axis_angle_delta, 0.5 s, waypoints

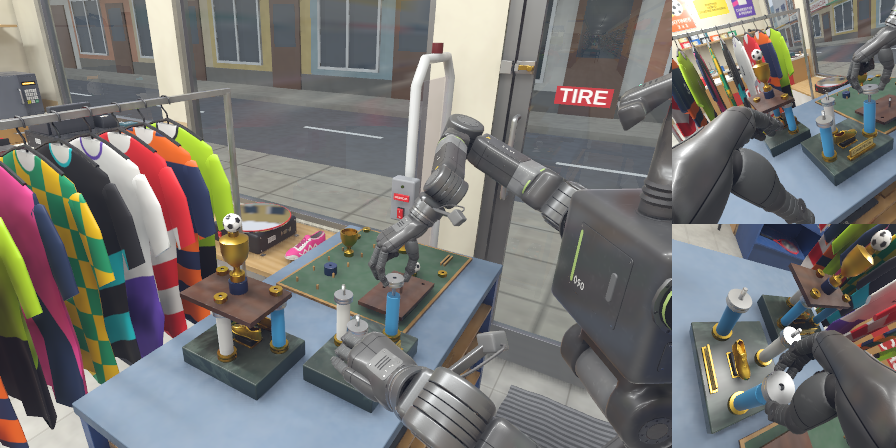R 407 -157 1103, 0 1 -100, 99 17 0, 32, tips 16 22 124, 24 70 125, 6 70 125, -11 43 56, -22 42 51. L 475 174 1138, -10 -56 -82, -64 67 -38, 96, tips 15 12 123, 21 -106 124, 4 -106 125, -13 -107 122, -28 -104 102. Base. Camera 563 691 1606, -3 -91 -40, -100 3 0

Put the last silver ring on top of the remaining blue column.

right position: 0.0 0.0 -3.0; rotation: -0.89 0.46 -0.01 0.5; gripper: 1.9; thumb: 0.1 1.9 -0.5; index: -0.1 -0.9 -0.2; middle: 0.0 -0.9 -0.3; ring: 0.0 0.0 0.0; little: 0.0 0.0 0.0
left position: 0.0 0.0 0.0; rotation: 0.97 -0.24 -0.02 0.1
base: 0.0 0.0 0.0
